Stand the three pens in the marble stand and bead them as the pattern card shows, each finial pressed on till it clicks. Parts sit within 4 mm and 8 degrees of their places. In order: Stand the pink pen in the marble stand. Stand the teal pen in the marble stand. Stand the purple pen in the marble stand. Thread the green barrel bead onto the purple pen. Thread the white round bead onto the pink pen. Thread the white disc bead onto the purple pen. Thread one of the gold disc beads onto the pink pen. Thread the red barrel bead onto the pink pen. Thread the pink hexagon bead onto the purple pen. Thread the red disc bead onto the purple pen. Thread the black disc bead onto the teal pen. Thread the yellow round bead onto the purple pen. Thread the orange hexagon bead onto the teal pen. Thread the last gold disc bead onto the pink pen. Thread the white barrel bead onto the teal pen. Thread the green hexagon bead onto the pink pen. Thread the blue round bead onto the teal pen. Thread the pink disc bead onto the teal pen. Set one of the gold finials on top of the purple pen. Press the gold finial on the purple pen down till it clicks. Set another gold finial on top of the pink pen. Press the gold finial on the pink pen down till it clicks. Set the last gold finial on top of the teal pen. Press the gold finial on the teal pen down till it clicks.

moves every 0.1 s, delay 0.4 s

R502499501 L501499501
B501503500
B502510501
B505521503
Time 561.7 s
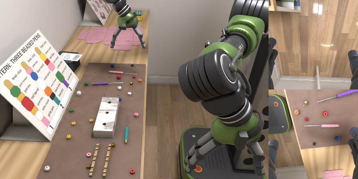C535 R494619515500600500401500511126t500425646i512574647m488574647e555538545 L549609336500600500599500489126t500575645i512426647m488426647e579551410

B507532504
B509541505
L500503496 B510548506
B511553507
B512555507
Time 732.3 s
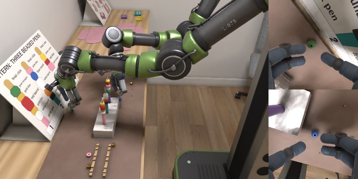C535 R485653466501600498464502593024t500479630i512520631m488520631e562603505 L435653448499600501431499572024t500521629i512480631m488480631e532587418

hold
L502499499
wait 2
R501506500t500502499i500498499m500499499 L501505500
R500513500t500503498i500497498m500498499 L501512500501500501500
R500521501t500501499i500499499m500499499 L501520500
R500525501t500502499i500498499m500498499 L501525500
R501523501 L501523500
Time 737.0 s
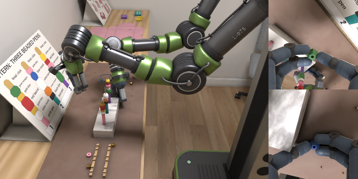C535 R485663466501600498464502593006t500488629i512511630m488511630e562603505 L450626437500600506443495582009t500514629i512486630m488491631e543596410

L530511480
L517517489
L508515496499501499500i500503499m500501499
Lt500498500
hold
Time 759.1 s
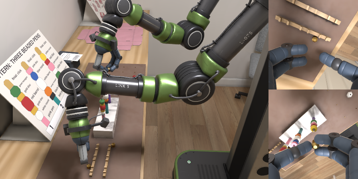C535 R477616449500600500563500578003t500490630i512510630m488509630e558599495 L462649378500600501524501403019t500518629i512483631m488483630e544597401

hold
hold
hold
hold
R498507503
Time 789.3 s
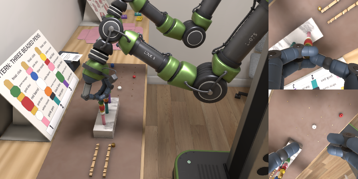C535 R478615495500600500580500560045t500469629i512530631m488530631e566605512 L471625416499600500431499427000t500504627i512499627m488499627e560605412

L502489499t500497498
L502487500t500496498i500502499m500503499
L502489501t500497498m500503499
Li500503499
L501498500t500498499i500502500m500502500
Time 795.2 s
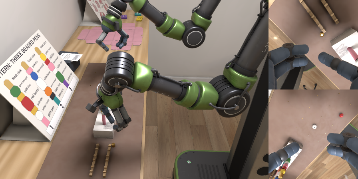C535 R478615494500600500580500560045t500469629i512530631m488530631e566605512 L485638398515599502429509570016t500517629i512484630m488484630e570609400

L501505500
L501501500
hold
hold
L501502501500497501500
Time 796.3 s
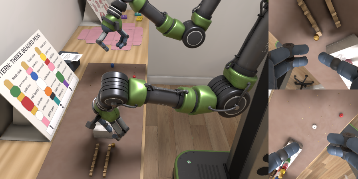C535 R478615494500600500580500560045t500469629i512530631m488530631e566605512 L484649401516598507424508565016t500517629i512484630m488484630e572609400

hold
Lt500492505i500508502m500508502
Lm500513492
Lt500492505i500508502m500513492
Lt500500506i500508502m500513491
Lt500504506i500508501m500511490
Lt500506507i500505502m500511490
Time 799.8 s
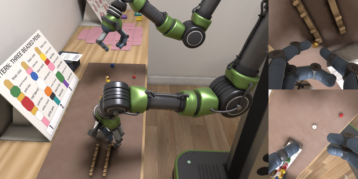C535 R478615494500600500580500560045t500469629i512530631m488530631e566605512 L484658401516598507423508563000t500521645i512487647m488521598e573610401

Lt500500501
Lt500501501
hold
Lt500502501
hold
Lt500503501
hold
Lt500503500
hold
Lt500497500i500503500
Lt500498501
Lt500498501i500503500
Li500503500
hold
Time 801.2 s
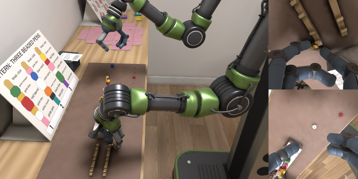C535 R478615494500600500580500560045t500469629i512530631m488530631e566605512 L484659401516598507422508563000t500521645i512487647m488521598e574610401

hold
hold
hold
hold
hold
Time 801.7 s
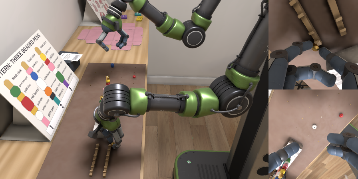C535 R478615494500600500580500560045t500469629i512530631m488530631e566605512 L483658401515599507422507563000t500519646i512491647m488521598e573610401

Lt500496500
Lt500498501
hold
hold
hold
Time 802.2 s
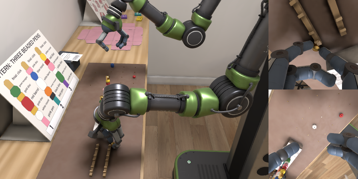C535 R478615494500600500580500560045t500469629i512530631m488530631e566605512 L483658401515599507422507563000t500519646i512492647m488521598e573610401

L502502500
hold
hold
hold
Li500501499
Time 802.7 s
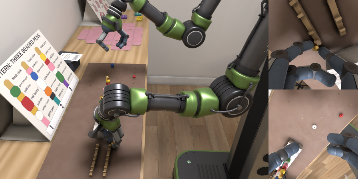C535 R478615494500600500580500560045t500469629i512530631m488530631e566605512 L483658401515599508422507563000t500518647i512492647m488521598e573610401

hold
hold
Lt500495499i500502499
Li500504498
Li500505498
Li500505498
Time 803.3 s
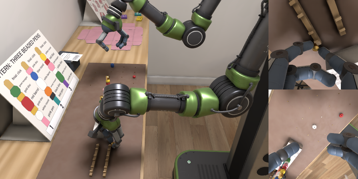C535 R478615494500600500580500560045t500469629i512530631m488530631e566605512 L483658401515599508422507563000t500518647i512492647m488521598e573610401

Li500505498
Li500505498
hold
Lt500496499i500505498
hold
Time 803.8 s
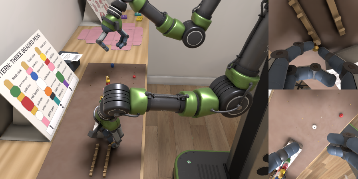C535 R478615495500600500580500560045t500469629i512530631m488530631e566605512 L483658401515599508422507563000t500517647i512493646m488521598e573610401

hold
L503494499t500497500
L503487499
L504478499t500497499
L507475498
L516482495t500497499
L523493492
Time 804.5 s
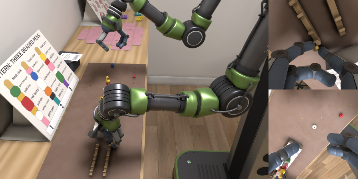C535 R478615494500600500580500560045t500469629i512530631m488530631e566605512 L484658401515599508422507563000t500517647i512494646m488521598e574610401

L522508492500500499500
L515519495
L507522498
L502519500
L500511500
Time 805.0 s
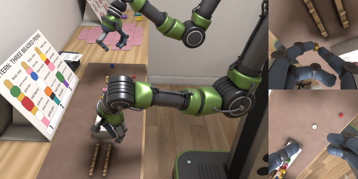C535 R478615494500600500580500560045t500469629i512530631m488530631e566605512 L489651399516599507422508563000t500517648i512494646m488521598e578611401

hold
hold
Lt500498500i500502499
hold
Li500503499
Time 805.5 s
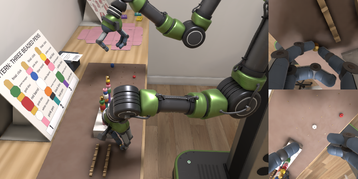C535 R478615494500600500580500560045t500469629i512530631m488530631e566605512 L491658398516598507423508563000t500517647i512494646m488521598e580611401

Lt500503500i500498500
Lt500502499
Li500498500
Lt500502499i500498500
Lt500504500i500498500
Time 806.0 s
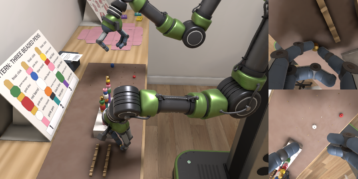C535 R478615494500600500580500560045t500469629i512530631m488530631e566605512 L491658398516598507423508563000t500517648i512493646m488521598e580611401

Lt500505501i500498500
L501500500t500507502i500498500
Lt500508502i500498500
Li500498500
Lt500508502i500498500
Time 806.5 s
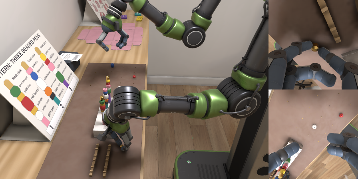C535 R478615494500600500580500560045t500469629i512530631m488530631e566605512 L491659398516598507423508563000t500518646i512489646m488521598e580611401

Li500498500
Lt500508502i500498500
Li500497500
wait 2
L500493501t500517496i500480496m500484520
L501483501t500512483i500484484m500459533
L506471500499500501500
L512463498499500502500t500498487i500498489
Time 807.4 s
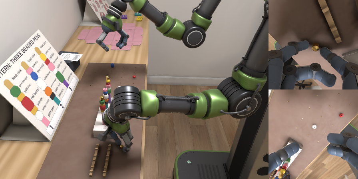C535 R478615494500600500580500560045t500469629i512530631m488530631e566605512 L491658398516598507423508563002t500521647i512484646m488521598e580611401

R502499500 L513461498498499505500t500492495i500506497
L507463498498498507500t500490498i500506499
L495474501498498508500t500495500i500505500
L485488503498498508500t500495500i500505500
L484509503498498509500t500499500i500501500
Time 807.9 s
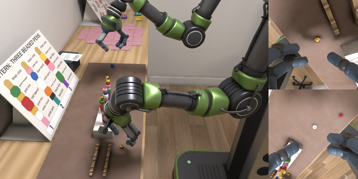C535 R478615494500600500580500560045t500469629i512530631m488530631e566605512 L493648398514599506422507562037t500530630i512471631m488482630e582611401

L490526502497498509500t500497498i500502499m500502499
L498533501498498508500t500499500i500501500m500501500
L502530501t500497499i500502499m500502499
L502520500t500496499i500503499m500502499
Lt500500501i500501500m500499500
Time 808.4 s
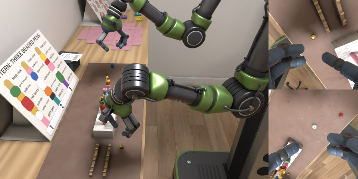C535 R478615494500600500580500560045t500469629i512530631m488530631e566605512 L489645398502600503420500560027t500522629i512477630m488481630e584612402

Li500501501m500498501
hold
hold
hold
hold
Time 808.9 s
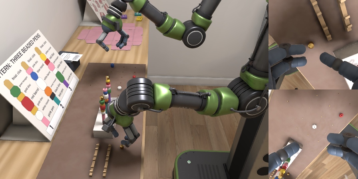C535 R478615494500600500580500560045t500469629i512530631m488530631e566605512 L489653398498600502419497559022t500520629i512480630m488482630e588612403

L502505501500500501500t500496500i500504500m500504500
L503512502t500498499i500501500m500501500
L503520502t500496498i500503499m500503499
L503524502t500499500i500501500m500501500
L502523501t500497499i500502499m500502499
L501517501t500500501i500501500m500500501
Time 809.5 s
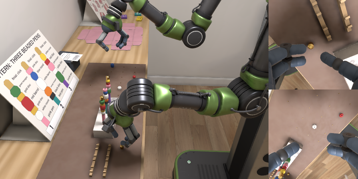C535 R478615494500600500580500560045t500469629i512530631m488530631e566605512 L489654398497600502419497559021t500519630i512481631m488482631e588612403

L501510500t500498499i500502499m500502499
Lt500500501i500500501m500500501
Lt500498499i500502499m500502499
Lt500501501i500499501m500499501
Li500501500m500500501
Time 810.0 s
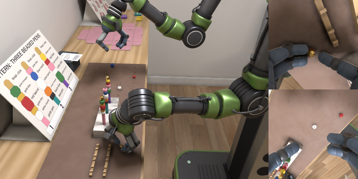C535 R478615494500600500580500560045t500469629i512530631m488530631e566605512 L490663399497600502419496559017t500517629i512483630m488484630e590612404

Lt500501501m500500501
Lt500496500i500505500m500505500
Lt500495500
Lt500495500i500505500m500505500
Lt500495500i500505500m500505500
Lt500499500i500500501m500505500
Lt500501500i500499500m500505500
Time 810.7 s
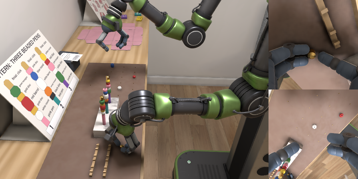C535 R478615494500600500580500560045t500469629i512530631m488530631e566605512 L490663399497600502419496559010t500514629i512487630m488487631e590612404

Lt500499499i500501499m500500499
Lt500497499i500503499m500500499
Lm500500499
hold
Lm500502499
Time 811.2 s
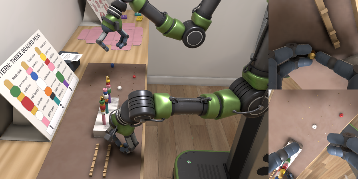C535 R478615494500600500580500560045t500469629i512530631m488530631e566605512 L490663399497600502419496559005t500512629i512489631m488493631e590612404

hold
hold
L501492500
L501482501
L502465502500502500500
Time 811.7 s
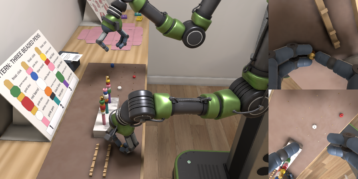C535 R478615494500600500580500560045t500469629i512530631m488530631e566605512 L490663399497600502419496559003t500511629i512490631m488492630e590612404

L504450505500505500500
L504436512501508500500
L504427520502511500500
L500424528502512499500
L496424535501512499500
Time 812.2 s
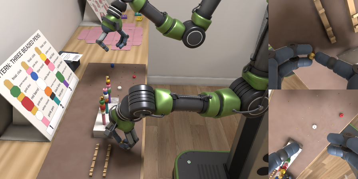C535 R478615494500600500580500560045t500469629i512530631m488530631e566605512 L490654399497600502420496560003t500511629i512490631m488492630e590612403

L489429544500512498500
L484435551498512498500
L477446557498511498500
L473460559497509499500i500502498m500501500
L473480555498506499500
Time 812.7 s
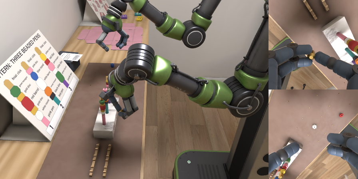C535 R478615494500600500580500560045t500469629i512530631m488530631e566605512 L489625410497600504431495572003t500511629i512490631m488492630e579611403

L476498546498504500500
L484512530
L491517516
L497514506
hold
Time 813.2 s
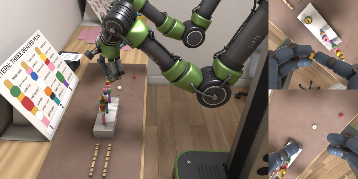C535 R478615494500600500580500560045t500469629i512530631m488530631e566605512 L478611432500600500440500580003t500511629i512490630m488492631e559605409

hold
hold
hold
L499507498
L497514496
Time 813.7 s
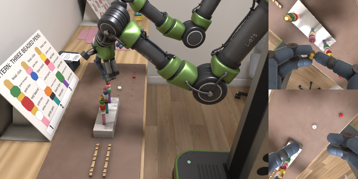C535 R478615494500600500580500560045t500469629i512530631m488530631e566605512 L476616436500600500441500580003t500511629i512490630m488492631e559605411

L496520496
L497520497
L499518499
L501513500
L502508500
hold
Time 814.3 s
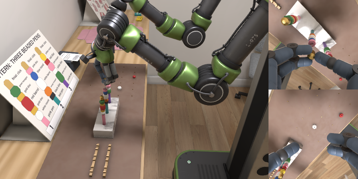C535 R478615494500600500580500560045t500469629i512530631m488530631e566605512 L475620435500600500440500580003t500511629i512490630m488492631e561605410

L501501500
hold
L501499500500501500500
hold
L501499500
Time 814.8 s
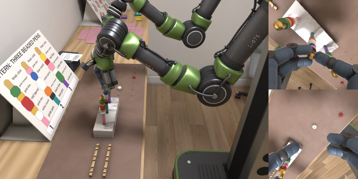C535 R478615494500600500580500560045t500469629i512530631m488530631e566605512 L474625435499600500440500580003t500511629i512490630m488492631e562606410

hold
Lt500499499i500501500m500501500
Lt500500499i500501500m500501500
Lt500502500i500498500m500498500
Lt500503501i500497500m500497500
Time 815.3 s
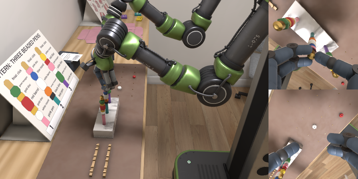C535 R478615494500600500580500560045t500469629i512530631m488530631e566605512 L474625435499600500441500581003t500511629i512490630m488492631e562606410

Lt500504501i500496500m500495500
Lt500504500i500495500m500493500
Li500497500m500495500
Li500499500
hold
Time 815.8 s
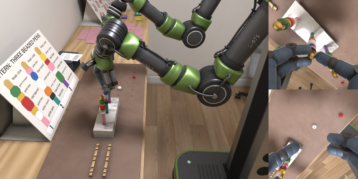C535 R478615494500600500580500560045t500469629i512530631m488530631e566605512 L474625435500600500441500581009t500514630i512487631m488489631e562606410

hold
L501498500
L501496500
L501493500
L501489500
L501489500
hold
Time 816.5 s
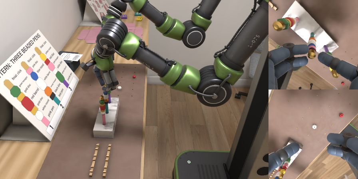C535 R478615494500600500580500560045t500469629i512530631m488530631e566605512 L474625435500600500441500581015t500516629i512485631m488484631e562606410

hold
hold
hold
L499499503t500495500i500505500m500506499
L498499505
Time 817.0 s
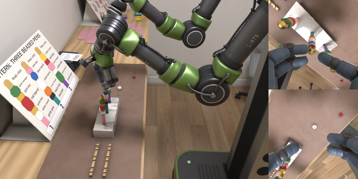C535 R478615494500600500580500560045t500469629i512530631m488530631e566605512 L474622435499600500441500581015t500516629i512485631m488484631e561605410

L496500507t500495500i500505500
L496501507t500495500i500505500m500505500
L497503505t500495500i500505500m500504500
L499504502t500495500i500505500m500505500
L501507501t500498499i500501499m500501499
L501509500t500494496i500505497m500505498
L501509500t500489492i500509495m500509495
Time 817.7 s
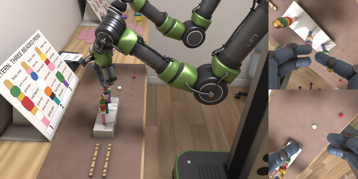C535 R478615494500600500580500560045t500469629i512530631m488530631e566605512 L473622437500600500441500581003t500511629i512490631m488491630e560605410

L501508500t500486489i500512493m500512493
L501508500t500491494i500507497m500507497
L501509499500500499500t500495498i500503500m500503500
L501510499t500496498
L502511499t500490493i500507497m500506497
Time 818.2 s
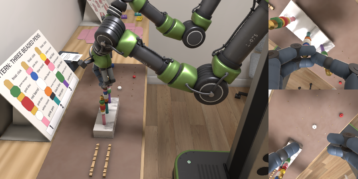C535 R478615494500600500580500560045t500469629i512530631m488530631e566605512 L472624438499600500441500581000t500503626i512497628m488497628e560605411

L502507499t500488491i500508496m500508496
L502503499
L502497499t500491494i500506498m500506498
L502492499t500494496i500504499m500504499
L502489499t500496498i500503500m500502500
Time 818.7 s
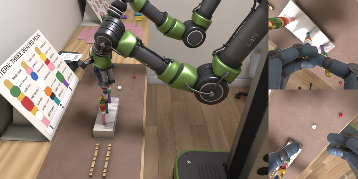C535 R478615495500600500580500560045t500469629i512530631m488530631e566605512 L472625438500600500441500581000t500502626i512499627m488499626e560605411

L502487499t500496498m500503499
L502489500i500503499m500503499
L501494500t500496498m500503499
hold
hold
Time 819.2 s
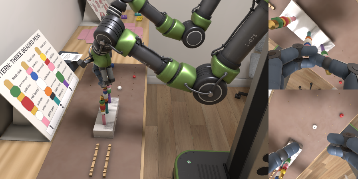C535 R478615494500600500580500560045t500469629i512530631m488530631e566605512 L473623437500600500441500581000t500502627i512498629m488498628e560605411

hold
L501499500t500498499i500502500m500502500
Lt500500501i500499501m500499501
Lt500502501i500498501m500498501
hold
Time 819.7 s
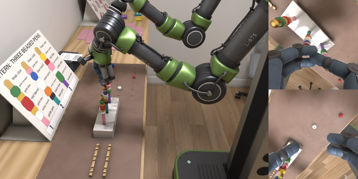C535 R478615494500600500580500560045t500469629i512530631m488530631e566605512 L473621437500600500441500581000t500503627i512498629m488498629e559604411

hold
hold
hold
hold
Lm500501500
Lm500501500
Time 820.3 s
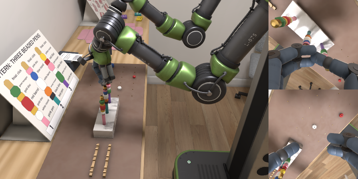C535 R478615494500600500580500560045t500469629i512530631m488530631e566605512 L473621437500600500441500581000t500505629i512496630m488496630e559604411

Lm500500501
Lm500499500
hold
hold
Li500501500
Lm500501500
hold
hold
Li500499500
Lm500499500
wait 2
Lt500499500i500501500m500501500
Lm500501500
hold
Lt500501500i500499500m500500501
Lm500499500
Li500499500m500500499
Lt500499500i500501500
Lm500501500
L501495500t500502500i500498500m500497501
L501488499t500513501i500487501m500487501
L501479490t500524501i500479501m500479501
L500472477500499500500t500519500i500477500m500477500
L499473458500496500500t500516500i500483500
L498479441500491500500
L497489427500485500500m500496500
L497499421500481500500
L497506419500479500500
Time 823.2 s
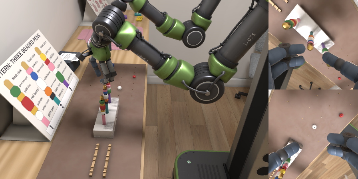C535 R478615494500600500580500560045t500469629i512530631m488530631e566605512 L472615434500600500441500581033t500525630i512476631m488476631e557604410

L498510419500479500500
L498510421500480500500
L499509424499482501500
L499506435499486501500
L500503451
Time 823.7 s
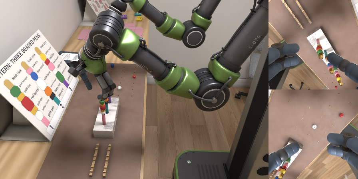C535 R478615494500600500580500560045t500469629i512530631m488530631e566605512 L471613400500600501422500563045t500532630i512470631m488470631e557604399

L500500470499496500500
hold
L501499496
hold
hold
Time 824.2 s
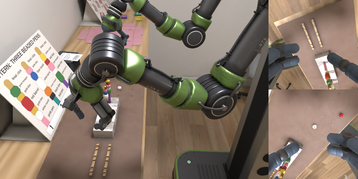C535 R478615494500600500580500560045t500469629i512530631m488530631e566605512 L471615376499600501412499548045t500532630i512470631m488470631e557603391

hold
hold
hold
hold
hold
